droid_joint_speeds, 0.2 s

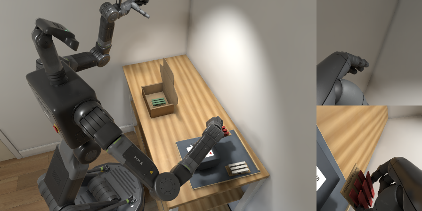R joints 17 62 -14 92 82 -45 -79, 527 -442 124, 59 -27 -76, 41 91 0, 27, tips 15 17 124, 15 75 125, 6 43 66, -10 40 58, -21 40 53. L joints 69 14 -19 110 4 -93 80, 585 166 550, 79 -45 -43, -60 -73 -34, 96, tips 15 12 123, 21 -106 124, 4 -106 125, -13 -107 122, -28 -104 102. Torso joints 348. Base. Camera -166 -770 1048, 46 52 -72, 74 -67 -1

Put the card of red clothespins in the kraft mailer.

[-0.22, 0.06, -0.09, 0.83, -0.81, 0.09, 1.12, 0.87, 0.000, 0.000, 0.000, 0.000, 0.000, 0.000, 0.000, 0.000, -0.012, 0.000, 0.000, 0.000, -0.001, 0.003, -0.005, 0.00, 0.00, 0.00, 0.00, 0.00, 0.00, 0.00, 0.00, 0.000, 0.000, 0.000, 0.000, 0.000, 0.000, 0.000, 0.000, 0.000, 0.000, 0.000, 0.000, 0.000, 0.000, 0.000, 0.000, 0.000, 0.000, 0.00]
